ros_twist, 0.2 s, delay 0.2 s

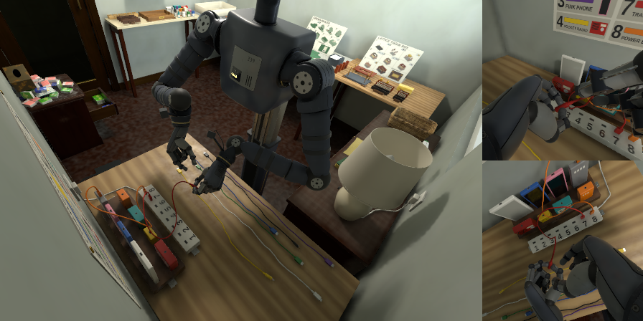R 397 42 249, -6 80 -60, 57 -46 -68, 15, tips 15 26 124, 15 68 125, 7 44 75, -10 40 67, -22 39 60. L 413 84 169, 55 -42 -72, -69 -71 -12, 0, tips 17 -39 106, 18 -59 107, 6 -45 63, -10 -43 56, -22 -42 51. Base. Camera 708 497 856, -56 -42 -72, -69 71 12

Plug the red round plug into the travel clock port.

right_twist: {linear: {x: -0.012, y: 0.049, z: -0.070}, angular: {x: 0.16, y: 0.08, z: -0.09}}
right_gripper: {position: 0.015}
right_thumb: {thumb_x: 0.000, thumb_y: 0.000, thumb_z: 0.000}
right_index: {index_x: 0.000, index_y: 0.000, index_z: 0.000}
right_middle: {middle_x: 0.000, middle_y: 0.000, middle_z: 0.000}
right_ring: {ring_x: 0.000, ring_y: 0.000, ring_z: 0.000}
right_little: {little_x: 0.000, little_y: 0.000, little_z: 0.000}
left_twist: {linear: {x: 0.000, y: 0.000, z: 0.000}, angular: {x: 0.00, y: 0.00, z: 0.00}}
left_gripper: {position: 0.000}
left_thumb: {thumb_x: 0.000, thumb_y: 0.000, thumb_z: 0.000}
left_index: {index_x: 0.000, index_y: 0.000, index_z: 0.000}
left_middle: {middle_x: 0.000, middle_y: 0.000, middle_z: 0.000}
left_ring: {ring_x: 0.000, ring_y: 0.000, ring_z: 0.000}
left_little: {little_x: 0.000, little_y: 0.000, little_z: 0.000}
cmd_vel: {linear: {x: 0.000, y: 0.000}, angular: {z: 0.00}}
